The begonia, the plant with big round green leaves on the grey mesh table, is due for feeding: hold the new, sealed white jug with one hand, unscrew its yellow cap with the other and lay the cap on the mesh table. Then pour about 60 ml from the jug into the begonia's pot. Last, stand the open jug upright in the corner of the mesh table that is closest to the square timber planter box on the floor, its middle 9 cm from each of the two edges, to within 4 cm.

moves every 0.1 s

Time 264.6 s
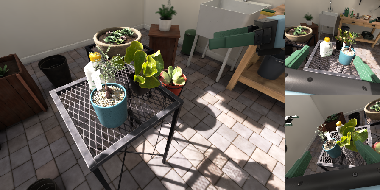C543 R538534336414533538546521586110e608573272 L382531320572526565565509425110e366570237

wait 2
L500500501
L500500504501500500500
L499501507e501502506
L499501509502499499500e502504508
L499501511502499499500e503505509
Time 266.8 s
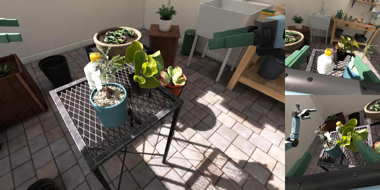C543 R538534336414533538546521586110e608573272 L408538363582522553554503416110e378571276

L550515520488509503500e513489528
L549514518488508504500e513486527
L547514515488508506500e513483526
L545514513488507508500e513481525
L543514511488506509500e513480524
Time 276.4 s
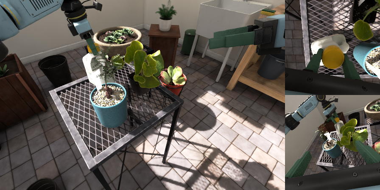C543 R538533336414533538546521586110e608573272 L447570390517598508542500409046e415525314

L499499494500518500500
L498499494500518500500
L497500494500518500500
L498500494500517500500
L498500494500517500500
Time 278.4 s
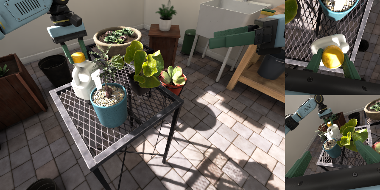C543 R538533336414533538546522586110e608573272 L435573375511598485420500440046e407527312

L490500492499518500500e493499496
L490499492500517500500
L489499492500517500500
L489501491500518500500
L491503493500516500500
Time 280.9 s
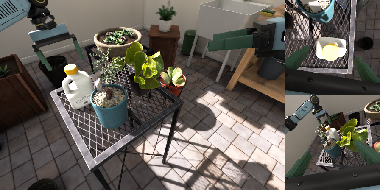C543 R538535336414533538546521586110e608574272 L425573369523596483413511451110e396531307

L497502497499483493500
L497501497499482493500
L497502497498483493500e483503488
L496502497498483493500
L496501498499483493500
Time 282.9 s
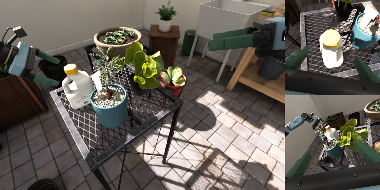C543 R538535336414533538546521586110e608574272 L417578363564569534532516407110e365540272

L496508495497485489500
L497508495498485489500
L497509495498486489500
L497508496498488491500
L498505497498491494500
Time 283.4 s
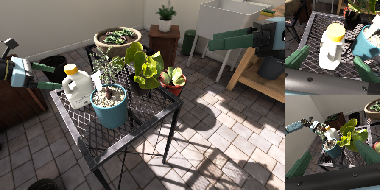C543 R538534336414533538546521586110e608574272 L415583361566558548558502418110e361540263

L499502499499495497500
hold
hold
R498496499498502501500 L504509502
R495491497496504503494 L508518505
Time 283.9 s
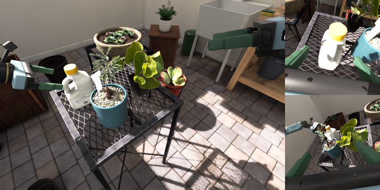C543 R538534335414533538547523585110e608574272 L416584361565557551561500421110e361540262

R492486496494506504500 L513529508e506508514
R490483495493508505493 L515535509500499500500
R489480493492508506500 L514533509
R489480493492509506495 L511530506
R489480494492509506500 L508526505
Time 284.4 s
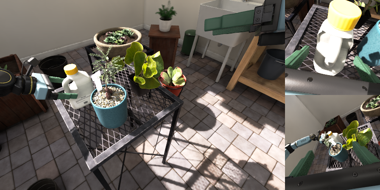C543 R533525332417531546555538574095e608569275 L423601365565556551562500421110e365546270

R489480493491509506496 L506524504
R489480493491509506500 L505521504
R489481494491509506496 L504518504500500500460
R489482495491509506500 L502510502500500500460
R489483495491508506495 L501503501500500501460
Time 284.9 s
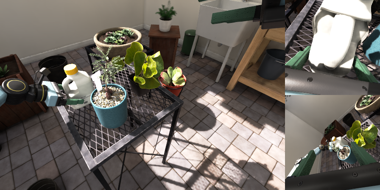C543 R527516329421530554561554558087e606561282 L425611367565556551562500421098e368552273

R490485495491508505500 L500500500500500501460
R490487496490508505497 L500500500500500500490
R490487498490508505500 L500500500500500500490
R489488498490508505500 L500500500500500500490
R490490499489508504500
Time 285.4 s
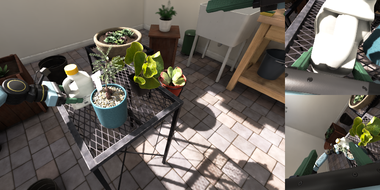C543 R521507327427534560562570535079e601552289 L425611367565556551562500422082e368552273

R490492500489508504500 L501499500
R491494500489508504500 L501493500
R491495501489507503500 L500484500
R491496501489506503500 L500473501
R492497501490506503500 L500469500501501499500
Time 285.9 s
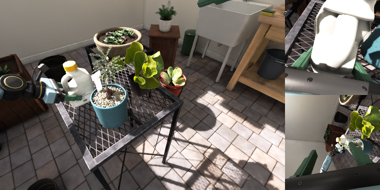C543 R516504327433542562560579511079e595543295 L425605367564557551562500422082e367549273

R494499501492505502500 L501473500
R496500502494503501500 L500480500
R498499501497501501500 L500489500
L500495500
R500500499
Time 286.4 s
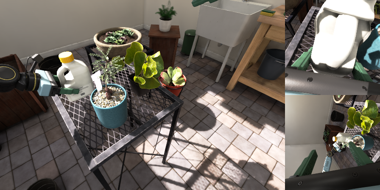C543 R514504328435546561559581501079e592540297 L425597367565557550561500421082e365546272

hold
hold
hold
R497500501496503501500 L503490502502502502500
R494500502491505502500 L506480505504503505500
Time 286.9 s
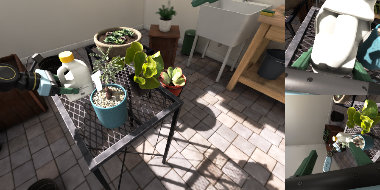C543 R513504328436547561558581498079e592539298 L426596367565557550560501420082e365546272

R491500503488507503500 L510469508506505508500
R490500504486508503500 L513463510507507510500
R487500504484508504500e487483507 L515459511507508512500
R486501505484509504500e490481504 L516460509507508512500e507484516
R485502507485509504500e488484504 L518462507508508512500
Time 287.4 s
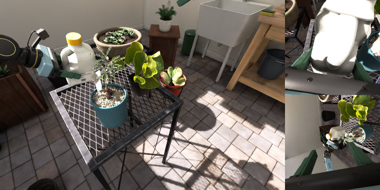C543 R508504330440558556552581471079e585531301 L431580372559564549549520415082e368539278

R483503509485510504500 L519464504508508511500
R479505512485510504500 L521468501508507511500
R477506514486511503500e480487505 L522469499508507511500
R475508516486511503500e483483503 L524471497508508511500
R474510518487512504500 L524473496508508511500
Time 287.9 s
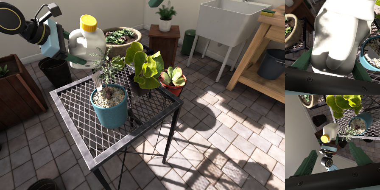C543 R495507338447570548536570438079e575524303 L443561373550570551528543414082e372533285

R471511521487512504500 L520479496506506509500
R469512522487513503500 L513484497504504506500
R468512522488513503500 L506491499503503502500
R470512521489512503500 L502496500
R475509517490510503500
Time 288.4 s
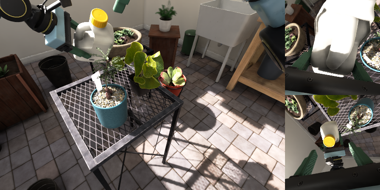C543 R479514349453578541516554417079e558520305 L449555372547571553517551416082e375530288

R482507513493508502500
R491503507497504501500 L500498499
R497501502
hold
hold
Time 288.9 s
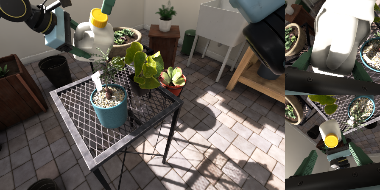C543 R474516353455580539509548413079e551518305 L449555372547571553517551416082e375530288

R494508506500500500494
R488517512500500500488
R484523514
R484523514
R487521512
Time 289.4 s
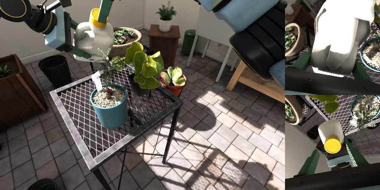C543 R468524359455580539509548412067e547522305 L449555372547571553517551416082e375530288

R490517509
R495510505
R498503501
hold
R500499499500501500460
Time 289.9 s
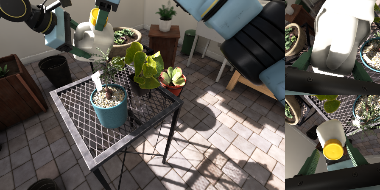C543 R465529361455580539509548413067e544524305 L449555372547571553517551416082e375530288

R500500499500501500460
R500500499500500500460
R501499500501500500460
R501499500501500500490
R500500500500500500490
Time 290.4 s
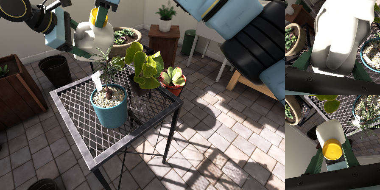C543 R465529361455580540508548413046e544524305 L449555372547571553517551416082e375530288

R500500501501499499490
R500499501503495497500
R500499500507489494500
R500500499510482491500
R500501498514476488500
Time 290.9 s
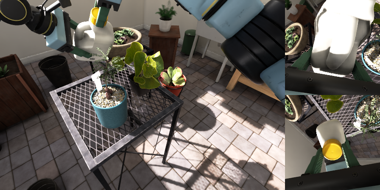C543 R465529361455580540516551415046e545523305 L449554372546569556521553418082e374530287

R501500499517469484500
R501500499520465482500
R500499500522462480500 L500499498498504503500
R501499500522460480500
R501499501523460480500
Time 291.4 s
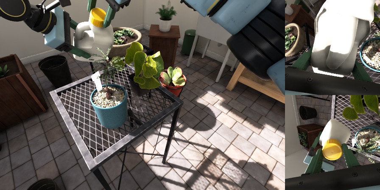C543 R465529361454580539576558469046e546521305 L449555372547571552517550415082e375530288

R501499501523460480500
R500499501524460479500
R500499500523461479500
R500499500523461480500
R501499501523461480500
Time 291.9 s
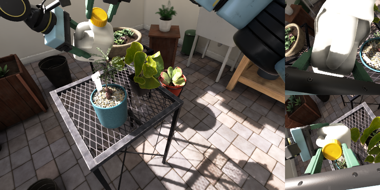C543 R465529361454580538583523552046e548518304 L449555372548571552517551415082e375530288

R501499501524460480500e501498500
R500499501524460479500
R500499501523461479500
R500499501524461479500
R500499501524460480500
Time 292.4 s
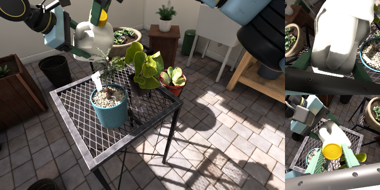C543 R465529361455580538531474592046e548516304 L449555372548571552517551416082e375530288

R501499501524460480500 L501499499500500501500
R500499501524461480500
R500499501524461480500
R500499501524460480500
R500499501524460480500
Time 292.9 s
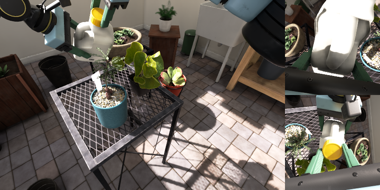C543 R466529361455581538444441558046e549514304 L449555372547571552516551416082e375530288

R500499501524461480500
R500498501524461480500
R500498501523461480500
R500499501523460480500
R500499500524460480500
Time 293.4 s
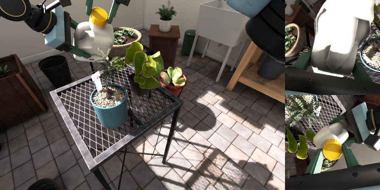C543 R466528361455581538411461477046e550512303 L449555372547571552516551415082e375530288

R500498500523461481500
R500498500519468484500
R501498499513476489500
R501497499507487494500
R502496498
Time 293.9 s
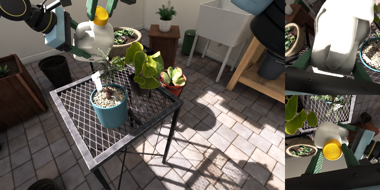C543 R466528360455580540430496429046e551511303 L449555372547572552516551415082e375530288

hold
R500499499500500500500
hold
hold
R506488495e506498499
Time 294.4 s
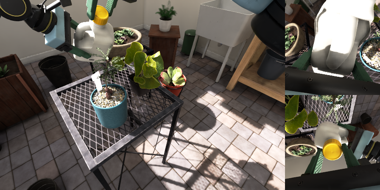C543 R466527360455580540430497428046e551511303 L449555372547571552516551415082e375530288

R512479487e514494498
R516484475501504501500e524494499
R515498465500509502500 L499499501501500501500
R510516460500513503500 L495503510499500504500
R505531460500514503500 L491508521498501507500
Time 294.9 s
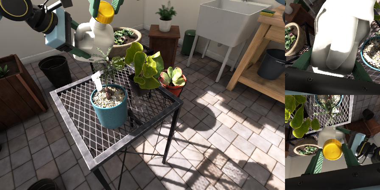C543 R473524346458578546423495437046e563510303 L448556373545573551514551415082e376530290

R502540460499515502500 L486513532496502511500
R501541461498515502500 L482516539495503515500
R500542463497514502500 L481517542495504517500
R498545466495513501500 L484519543497504517500
R494549471492511499500 L495523541502505516500
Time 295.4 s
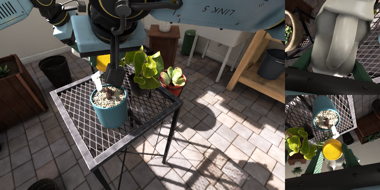C543 R473546326468579553409490460046e564516304 L440565394526587542496545411082e393528305

R491551475490510498500 L506526540506507516500e543503524
R489553480488509497500 L514525542508509514500e549505523
R488554485486507497500 L517520543509509513500
R485555488484505496500e478535502 L516516536509508512500
R484554491483504496500e477534500 L512510527509506512500
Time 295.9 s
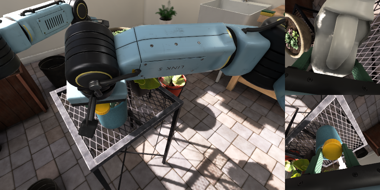C543 R467575316480591536404488476046e552530306 L446578416510586551471551419082e420532316

R483554491483504496500e475534497 L508503515509504511500
R484552492484504496500e475532495 L506498505509502510500
R486547494488503497500 L504495500508501509500
R490542496491502498500 L503499498506500507500
R494532500495501499500
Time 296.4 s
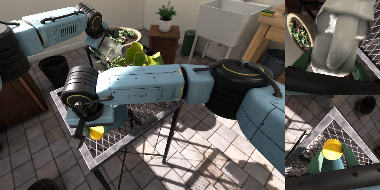C543 R459602313488599512402490485046e540546303 L450579419497578562458556428082e423532316

R496528500497500499500
R496527501
R497527502
R498525502
R498522502500500500520
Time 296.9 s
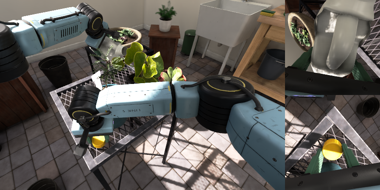C543 R457616314489599509401491486046e537553301 L450579419496578563458556428082e422532316

R498513501
hold
R500500499
hold
hold
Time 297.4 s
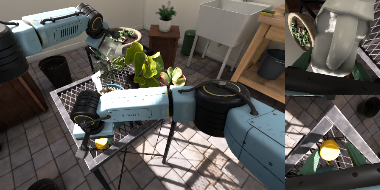C543 R457620314489599509401491486066e536555300 L450579419496578563458556428082e422532316

R500497500 L500498499
R501486499
R503473497
R508461493502500502500
R513454489503500504500
